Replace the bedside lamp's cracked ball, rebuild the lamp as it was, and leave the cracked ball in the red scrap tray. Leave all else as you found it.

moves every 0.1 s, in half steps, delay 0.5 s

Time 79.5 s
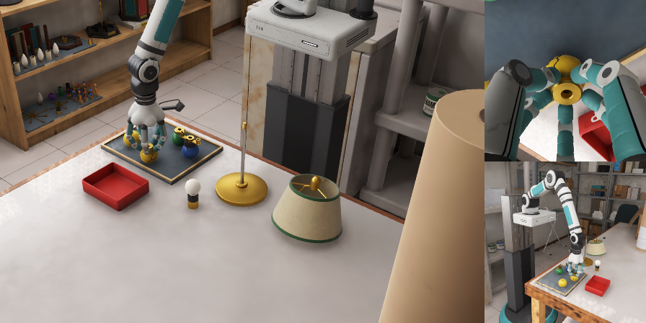C534 R440736612500600500439500421034t500479647i523493647m516522647r485521647l479493647e486589647

R502480502l504501498
R500486502
hold
hold
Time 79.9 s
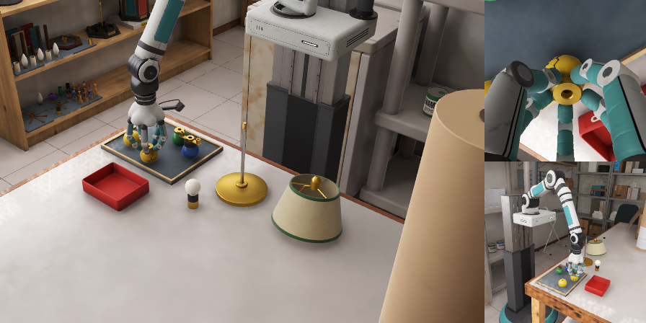C534 R440736612500600500439500421031t500480647i522493647m515521647r486520647l479493646e486589648

hold
R497488508t500505498m497495498r504494497
R490474517
R478468535r505494497
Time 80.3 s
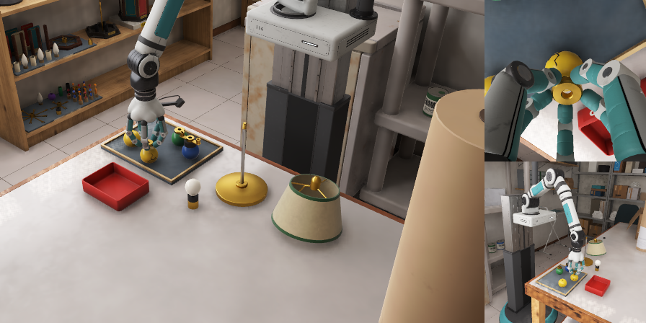C534 R440733612500600500439500421031t500480647i522493647m515521647r486520647l479493646e487587648

R467468550m497494497l504502498
R459472561
R455476565
R459484561i494502497
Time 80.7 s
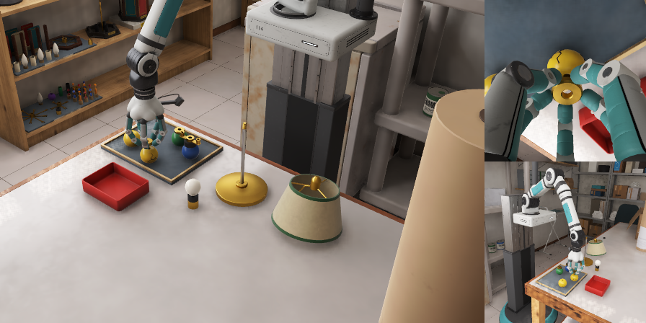C534 R439730614500600500439500421031t500480647i522493647m515521647r486520647l479493646e487585650

R465492550t500506497
R478502533
R488510519
hold
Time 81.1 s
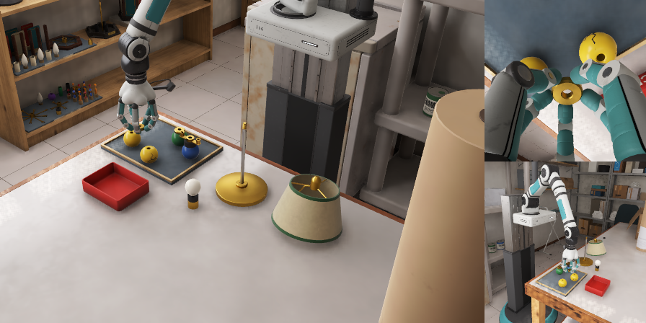C534 R430724626500600500439500421031t500480647i522493647m515520646r486520647l479493646e484581658

hold
R502498502
hold
R502502502
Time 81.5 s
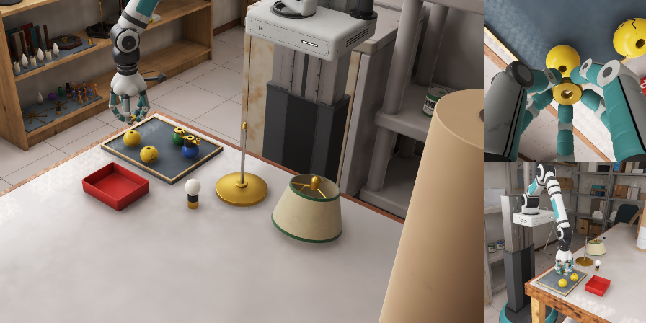C534 R424725634500600500439500421031t500480647i521493647m515520646r486520647l479493646e481582662

R502516502m496494497r505493496l504501498
R502532502
R502540502
R502538502
R500528502
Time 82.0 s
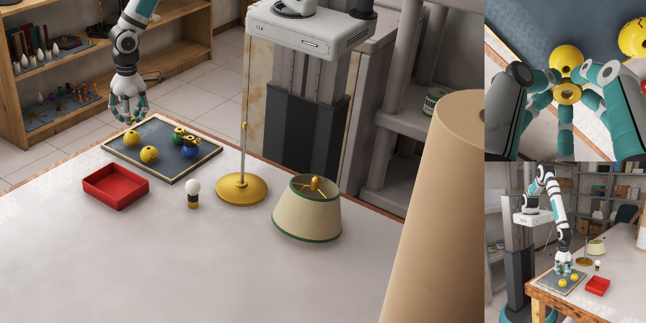C534 R424725634500600500439500421031t500480647i521493647m515520646r486520647l479493646e481583662

R502518502t500504498i496501498m497496498r504495497l503501499
R502508502t500501499i499500499m499499499r501498499l501500499
Rt500499500i501500500m500501500r500501500l499500500
hold
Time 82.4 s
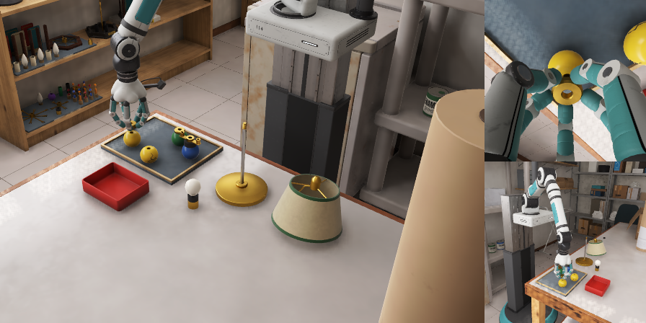C534 R424733634500600500439500421031t500480647i522493647m515520646r486520647l479493646e478588661

Rt500499500m501501500r499501500l499500500
Rt500499500i501500500l499500500
Rt500497500i503499500m502502500r498502500l497499500
Rt500492500i506498500m504505500r496505500l493498500
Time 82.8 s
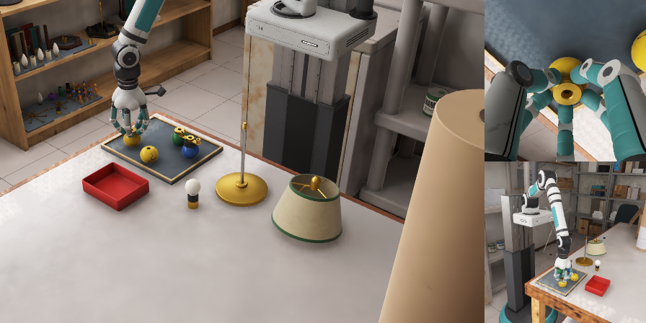C534 R424736635500600500439500421033t500479647i523492647m516521647r486520647l479493646e477590660

Rm503504500r497504500l494498500
Ri503499500m501502500r499502500
Rm499500500
Rm499498500r500499500
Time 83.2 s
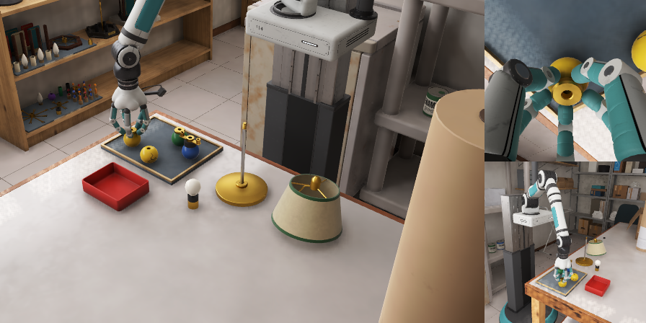C534 R424736635500600500439500421036t500477647i524492647m516522647r485522647l477493646e477590660

hold
hold
R502478500
R502460500t500498500i502499500m500501500r499501500l499500501
R509458491t500495500i505498500m503504500r497504500l495498501
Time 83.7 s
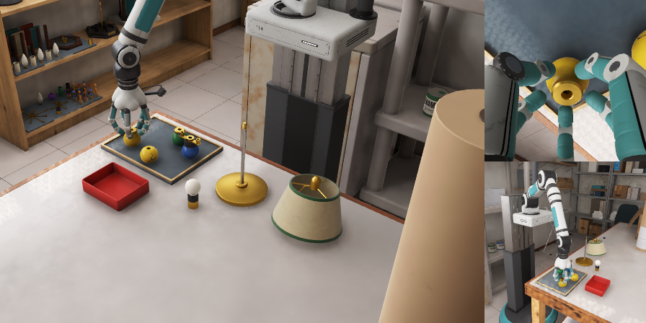C534 R424736635500600500439500421045t500470647i528491647m518525647r482525647l471491646e477590660

R520466478t500492500i508497500m505507500r495507500l492497500
R535480454t500491500i509497500m505508500r495508500l491497500
R549494434
R554506423m502503500
R552514428
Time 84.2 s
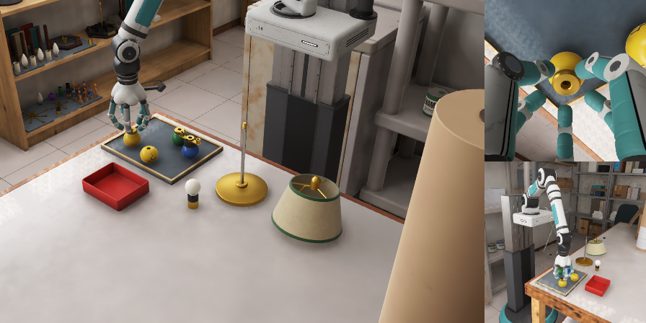C534 R425730634500600500439500421048t500468647i530490647m519525647r481525647l470490647e480586661

R539522449
R523522471
R511514489
hold
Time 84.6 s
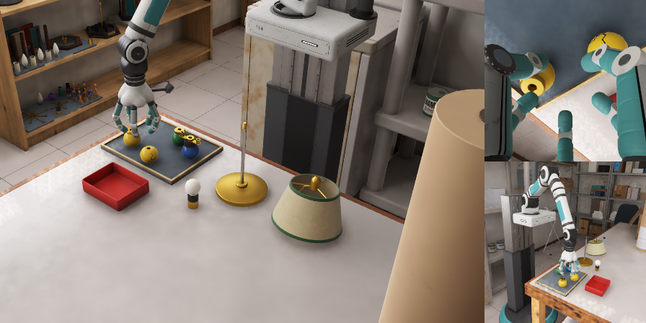C534 R434729620500600500439500421066t500459647i539487647m523533647r476533647l462487647e485584654

hold
hold
R500518504
R500536504
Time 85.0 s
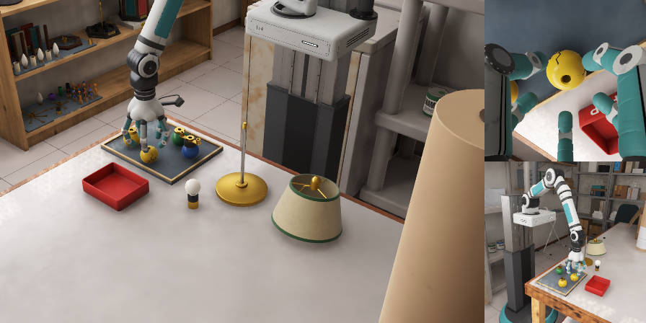C534 R440733612500600500439500421066t500459647i539487647m524533647r476533647l461487647e487587648

R500540504
R500532502t500502500i498501500m499498500r501498500l502501500
R502520502t500506500i495502500m497496500r503495500l505502500
R502508502t500509500i492503500m495493500r505492500l508503500
Rt500510500i490503500m494492500r506491500l510503500
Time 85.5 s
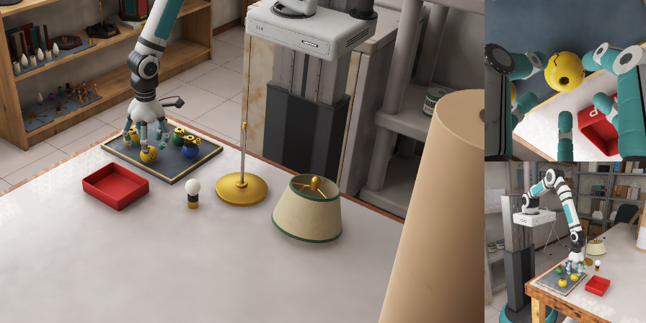C534 R440736612500600500439500421066t500459647i539487647m524533647r476533647l461487647e485590647

Rt500506500i495502500m497496500r504495500l505502500
Rt500501500m500499500r501499500
R500500502t500507497i491503496m494492496r506492496l509503496
Rt500514494i483505492m489485492r512484491l517505492
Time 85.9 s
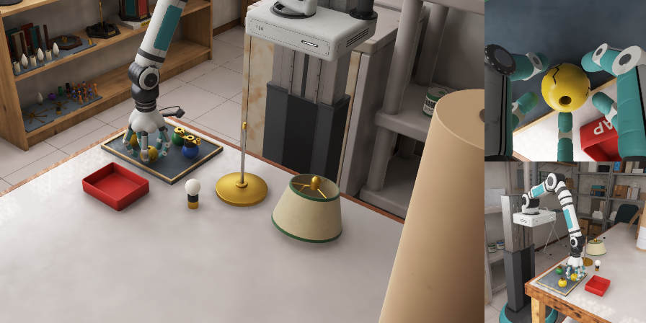C534 R440742612500600500439500421059t500463647i536488647m522531647r478530647l464488647e484594646

Rt500518491i477507488m485480488r515479487l523507488
R500488500t500517492r515480488l522507489
R500470498i478507489m486481489
R492458485
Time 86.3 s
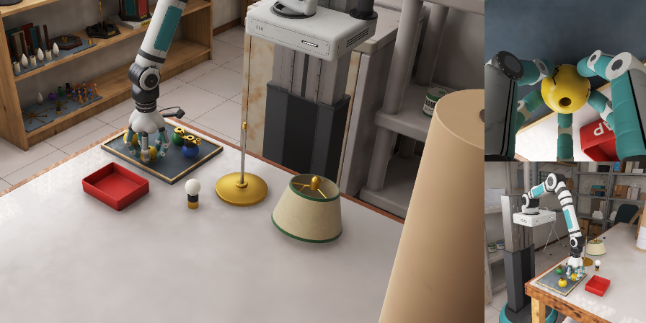C534 R440742612500600500439500421049t500468647i531490647m519527647r481526647l469490647e484594646

R482454464i478506490
R467456443
R459466426
R455478419
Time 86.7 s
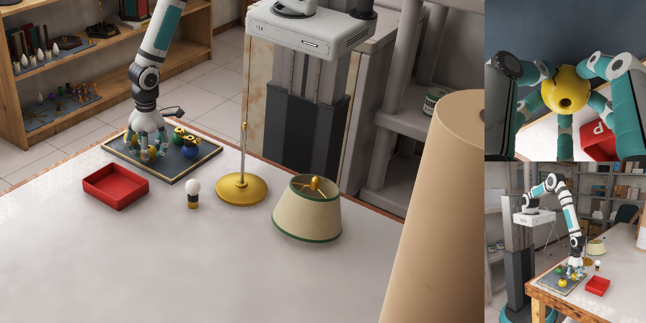C534 R440740612500600500439500421047t500469646i530491646m518526646r481525647l471491646e485592647

R454484417
R455490419
R457498424
R467506439
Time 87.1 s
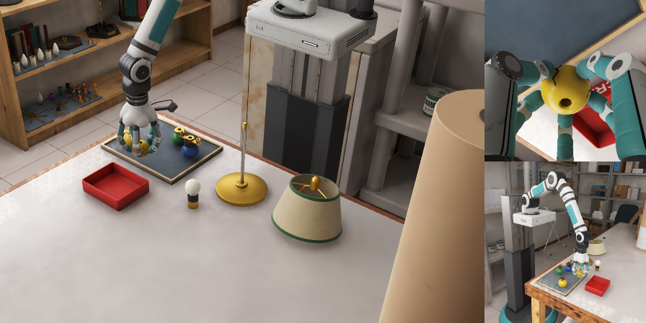C534 R433731600500600500439500421047t500469646i530491646m518526646r481525647l471491646e486593644

R479512460
R488510479
R495504494
hold
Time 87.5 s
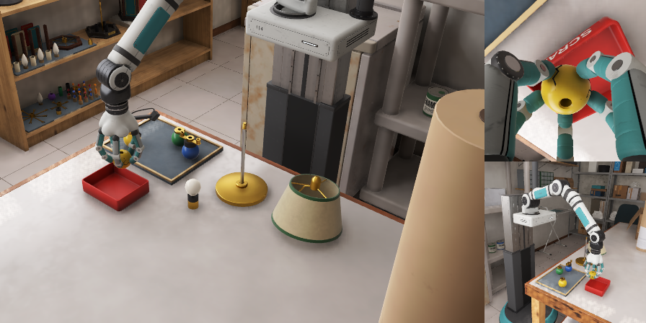C534 R423729582500600501439501421047t500469646i530491646m518526646r481525647l471491646e484607637

hold
R500516502
R500534502
R502544504
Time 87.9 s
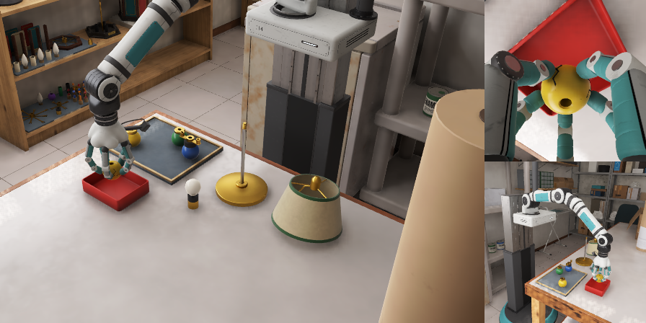C534 R420732576500600500439500421047t500469646i530491646m518526646r481525647l471491646e483615635

R500540502
R500534502
R500522502t500513495i483504493m490485493r511485492l516505493
R502510504t500504498i494501498m496495498r504495498l506502498
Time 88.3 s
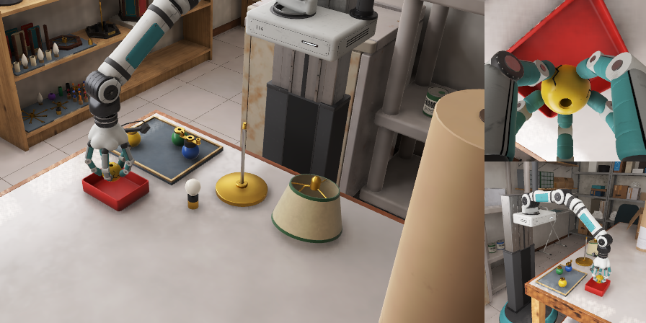C534 R420736576500600500439500421047t500469646i530491646m518526646r481525647l471491646e483619635

Rt500499500i501500500m500501500r500501500l499500500
hold
Rm500501500r500501500
Rt500499500i501500500l499500500
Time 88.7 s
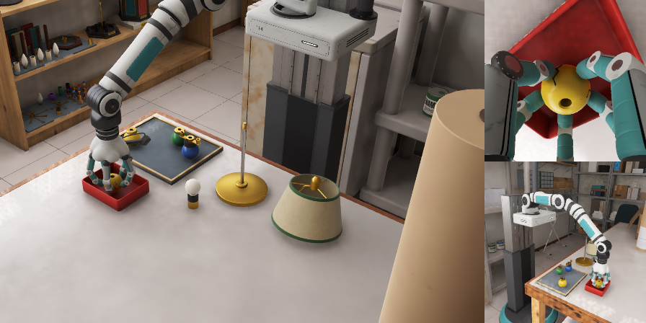C534 R420744576500600500439500421047t500469646i530491646m519526646r481525647l471491646e482625634

Rt500497500i502499500m501502500r499501500l498499500
R500498502m502502500r498501500l498499500
hold
Rm501500500
Rm500499500
hold
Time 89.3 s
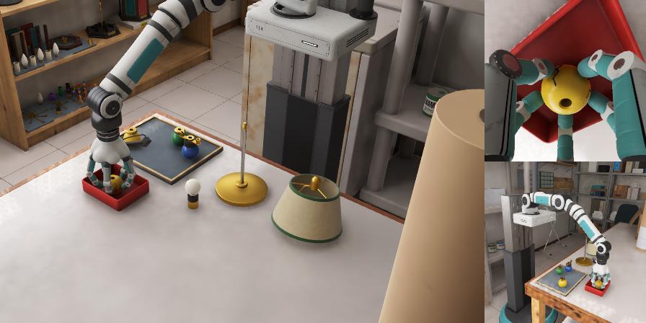C534 R420744576500600500439500421052t500467647i533490647m520528647r480528647l468490646e482625634

Rl499500500
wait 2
R502476502
R502456502t500498500i501499500m501501500r500502500l499499500
R501448506498502500500t500496500i504498500m502503500r498504500l496498500
R502450516496504498500t500496500
R501452540491508495500
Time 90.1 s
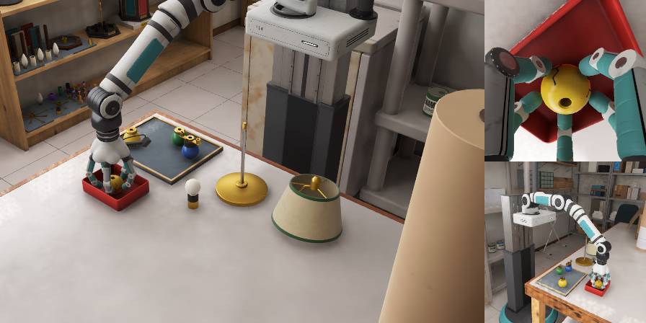C534 R420744576500600500439500421056t500465647i534490647m521529647r479529647l466489647e482625634

R501454566487514493500
R504458586483518494500
R505464596481518492500
R506474602481518492500
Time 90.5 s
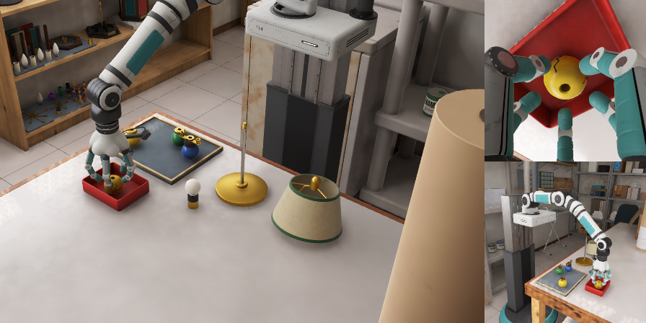C534 R420735576500600499438499421061t500462647i536488647m522530647r478531647l464488647e483615636

R504480604481520492500
R506488604481520492500
R506496604481518492500
R506504604481518492500
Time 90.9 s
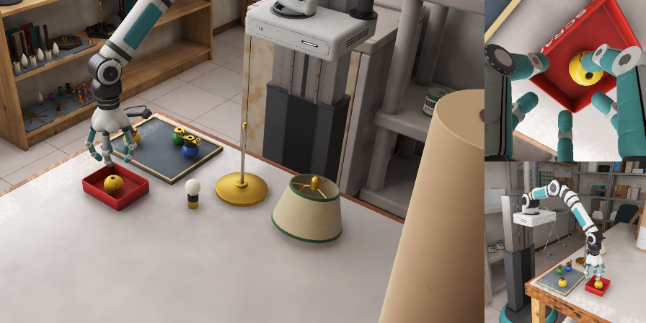C534 R420726591503599488430494429064t500460647i538488647m523532647r477532647l462487647e481596648

R506510604481520492500
R505520600481520492500
R506528588481518494500
R507530562485512496500
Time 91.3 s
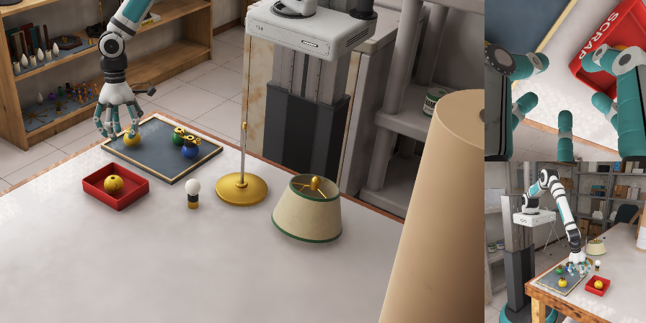C534 R421723613506596472420488441064t500460647i538488647m523532647r477532647l462487647e479586663

R506528536492508497500
R504516516
R503504506500502498500
hold
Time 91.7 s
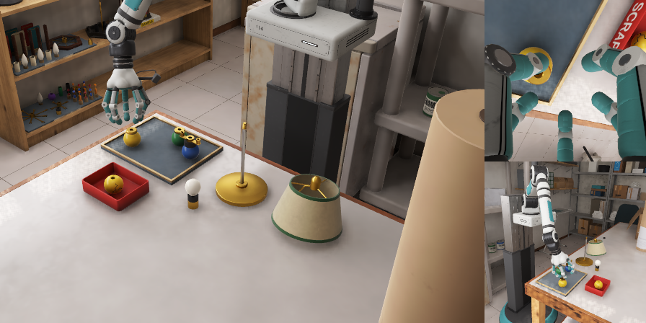C534 R422726635506590457411485456064t500460647i538488647m523532647r477532647l462487647e474586678

hold
hold
hold
R504496500
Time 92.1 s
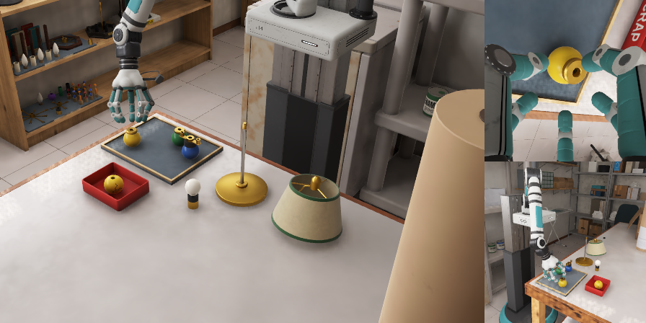C534 R423731642506588452409485462064t500460647i538488647m523532647r477532647l462487647e471589681

R504496498
hold
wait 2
R503512494
R504526485
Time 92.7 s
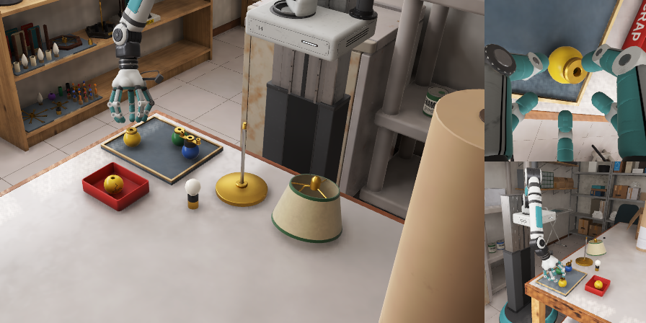C534 R423731642506588452409485462064t500460647i538488647m523532647r477532647l462487647e471588681

R506538479
R505544475
R506538479
R504526485
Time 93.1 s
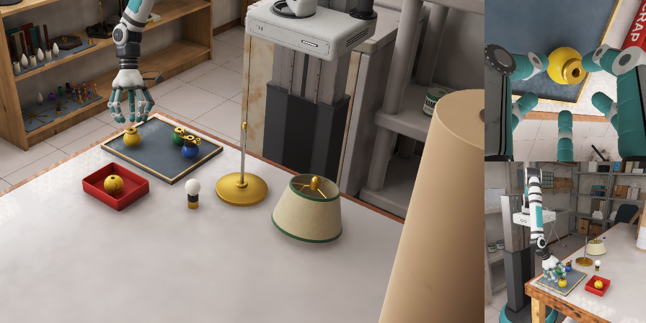C534 R423732641506588452409485462064t500460647i538488647m523532647r477532647l462487647e471589681

R503512492
R502504498
R502500500
hold
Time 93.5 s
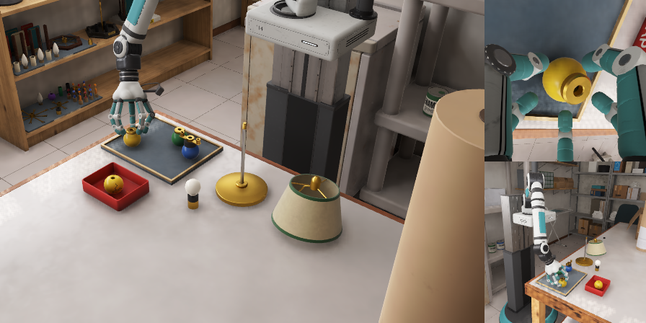C534 R424741636506588452409486462064t500460647i538488647m523532647r477532647l462487647e468597677

Rt500502500i498501500m499498500r502498499l501501500
Rt500505500i495502500m497496500r504495499l504502500
Rt500505500m497496500r503495500
Rt500505500i495501500m497496500r503496500l504501500
Rt500504500i496501500m498497500r502497500l504501500
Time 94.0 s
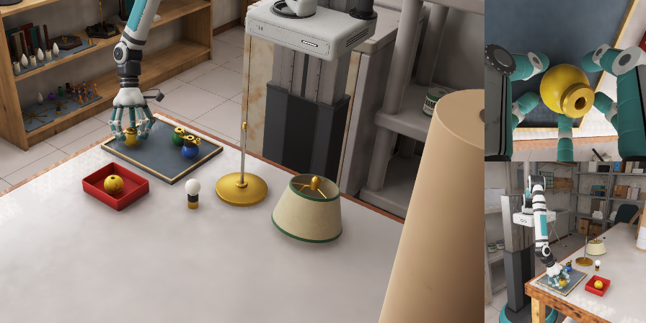C534 R424743635506588452409485462064t500460647i538488647m523532647r477532647l462487646e467598676

Rt500503499i497501499m498497499r502497499l503501499
Rt500510496i487504494m491488494r509488494l513504495
Rt500517492i477508488m485480488r515479488l523507489
Rt500521490i473509486m483476485r517476485l527509486
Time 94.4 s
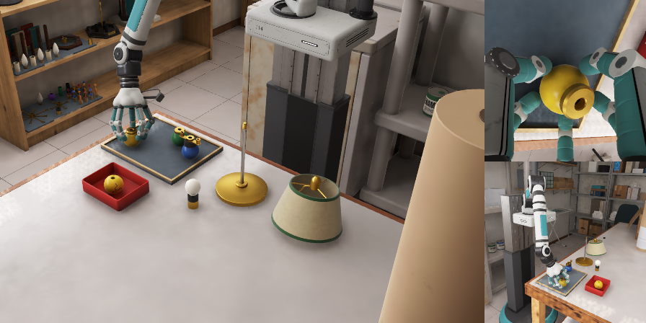C534 R424743635506588452409486462053t500466647i533489647m520528647r480528647l466489646e467598676

R502494502m483477486
R502488502
R502482500i475508487m484478486r517477485
R502480500
R502486502
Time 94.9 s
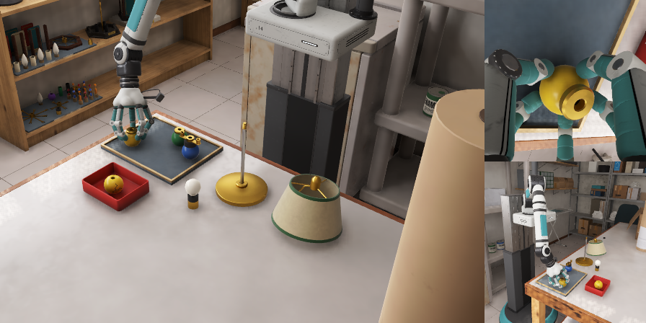C534 R424743635506588452409486462047t500468646i530490645m518525646r481526646l469490646e467598676

hold
hold
R502498500
R504494500
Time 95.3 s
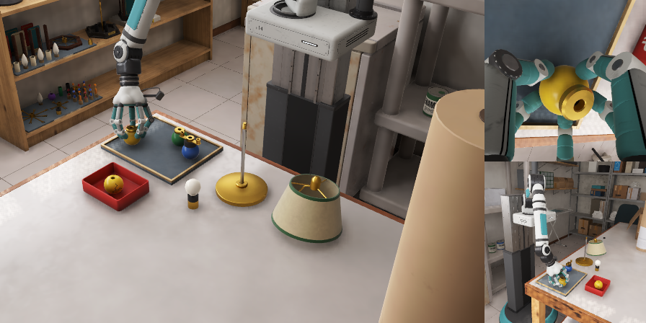C534 R424740635506588452409485462047t500468646i529491645m518525646r481525646l469490646e468596676

R506480497500498500500
R511464495500496500500
R525448487500494500500
R540438477500492502500
R557434467500490500500
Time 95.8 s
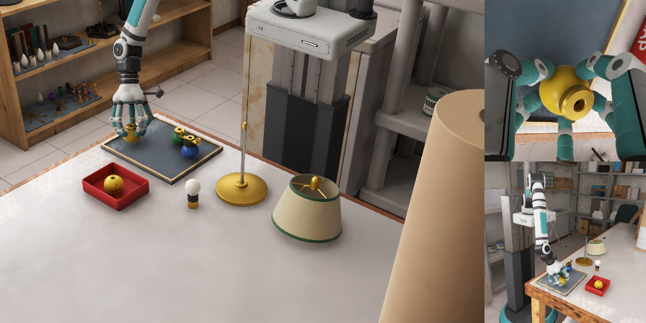C534 R424739635506588452409486462047t500468646i529491645m518525646r481525646l469490646e469595676

R570434458500490500500
R575438455500488500500
R577442453500488500500
R579446453498488498500i475507488l526510486
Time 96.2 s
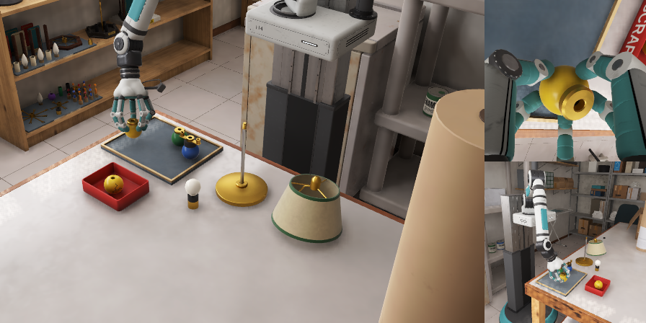C534 R427731633507588452410485459047t500468646i529491645m518525646r481525646l469490646e474586675

R579448453498488498500
R579450453500490500500
R581450451500490500500
R583452450500488498500
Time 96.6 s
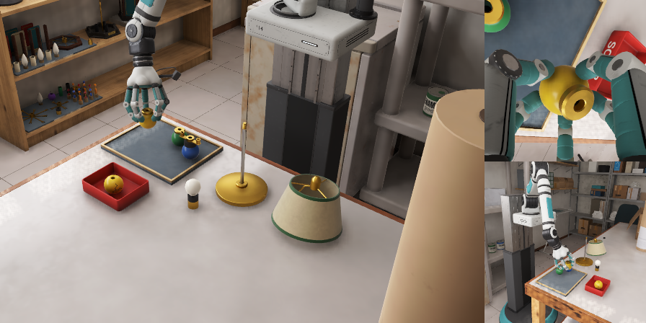C534 R442717623511588453414485452047t500468646i529491645m518525646r481525646l469490646e486573670

R583456450500488498500
R583458450498488498500
R583456450498488498500
R581456451500490500500
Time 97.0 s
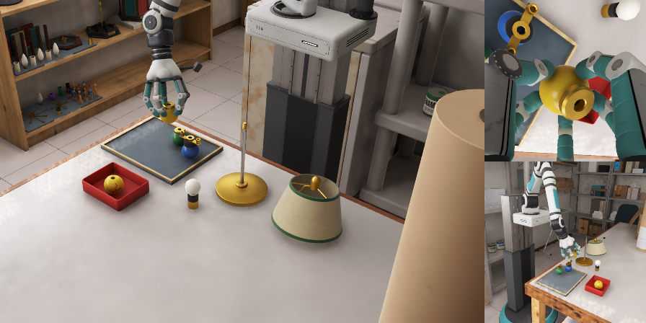C534 R460706612514588454418485445047t500468646i529490645m518525646r482526646l469490645e499563667

R583460450500490500500
R583462450498488498500
R579464453498488498500
R568470460500492498500
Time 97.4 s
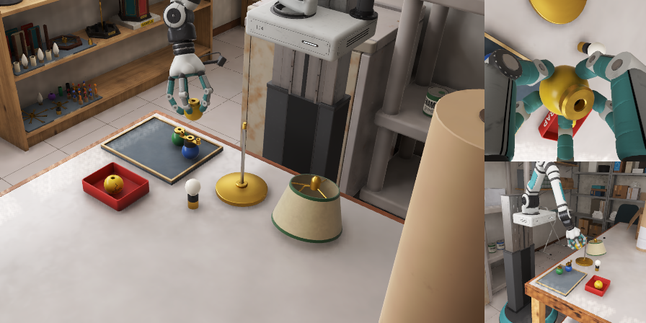C534 R479697601519588456423485438047t500468646i529490645m518525646r482526646l469490645e512556665

R557478467500494500500m483479486r516476485
R540490477498494500500
R525498487498496498500
R512500497500498498500
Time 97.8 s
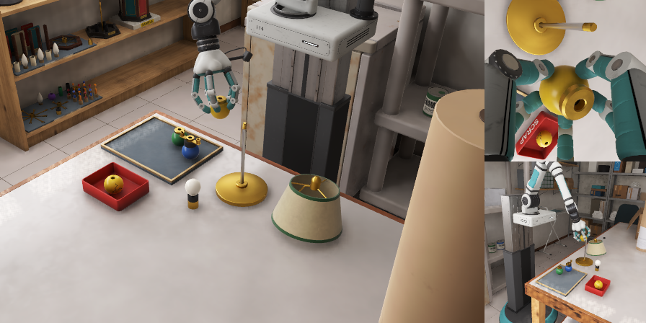C534 R497688589522588457428485432047t500468646i529490645m518525646r482526646l469490645e524552664

hold
hold
hold
hold
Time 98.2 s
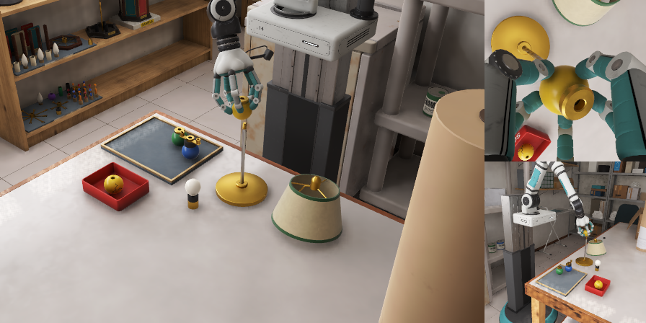C534 R508685582524588458432485429047t500468646i529490645m518525646r482525646l469490645e528552663

hold
R496496504
R497496506
hold
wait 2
